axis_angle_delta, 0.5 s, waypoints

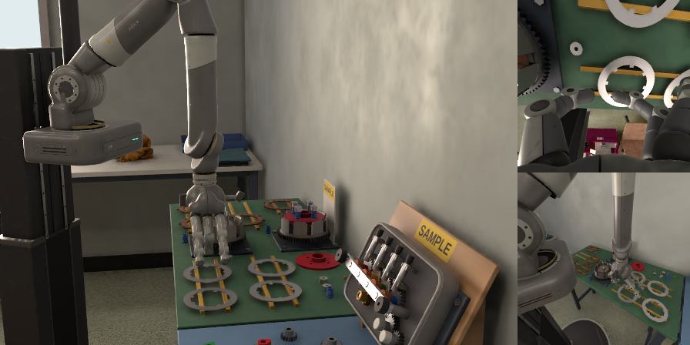R 403 21 53, 1 -3 -100, 50 -87 3, 27, tips 0 -26 158, 30 124 157, 0 24 160, -30 124 157. Base. Camera 1012 -1365 594, -31 93 -22, 95 32 -1

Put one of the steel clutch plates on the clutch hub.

position: 0.1 -0.2 -1.7; rotation: 0.00 -0.01 -1.00 5.7; gripper: 2.7; thumb: 0.0 0.0 0.0; index: 0.0 -0.1 0.0; middle: 0.0 0.0 0.0; ring: 0.0 0.0 0.0
